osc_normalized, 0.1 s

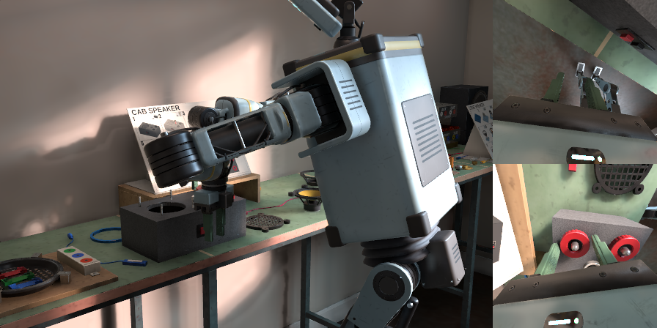R 498 33 131, -1 0 -100, -100 -9 1, 61. L 306 253 82, 0 0 -100, 2 -100 0, 41. Base. Camera -522 1399 576, 53 -82 -22, -84 -54 0

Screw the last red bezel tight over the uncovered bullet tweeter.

[0.000, 0.000, 0.000, 0.010, -0.003, 0.312, -0.12, 0.000, 0.000, 0.000, 0.000, 0.000, 0.000, 0.26, 0.000, 0.000, 0.000]
